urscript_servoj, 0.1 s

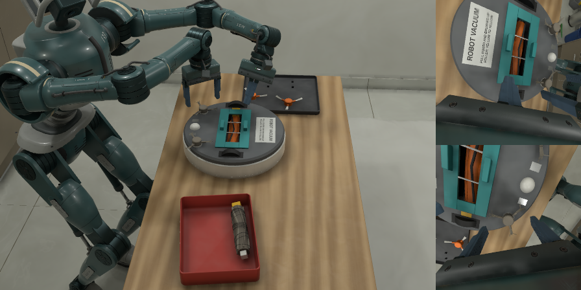R joints 99 -13 -91 71 -81 90 -55, 393 158 122, 1 0 -100, -65 -76 0, 90. L joints 88 45 -83 74 -65 88 -41, 526 211 117, -14 -46 -88, -93 -26 28, 0. Torso joints 328. Base. Camera 1050 -1088 1036, -35 71 -62, 91 42 -3
servoj([1.7283, -0.2349, -1.5942, 1.2400, -1.4127, 1.5672, -0.9671]) # right
rq_move(45) # right
servoj([1.5285, 0.7837, -1.4458, 1.2922, -1.1371, 1.5425, -0.7213]) # left
rq_move(255) # left
set_torso([0.328])
set_base([0.000, 0.000, 0.0000])

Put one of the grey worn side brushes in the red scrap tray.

servoj([1.6976, -0.2336, -1.6212, 1.2500, -1.4348, 1.5374, -0.9614]) # right
rq_move(138) # right
servoj([1.5023, 0.8026, -1.4505, 1.3302, -1.1479, 1.5080, -0.7090]) # left
